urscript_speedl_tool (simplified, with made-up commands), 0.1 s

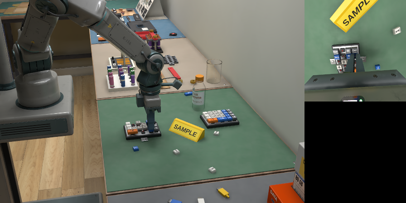R -17 612 1071, -1 100 0, 18 0 -98, 4. Base. Camera 652, -1 44 90, 100 2 0

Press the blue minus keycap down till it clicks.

speedl(in_tool([0.000, 0.000, 0.068, 0.00, 0.00, 0.00]), a=5)
rq_move(239)
set_base([0.000, 0.000, 0.00])
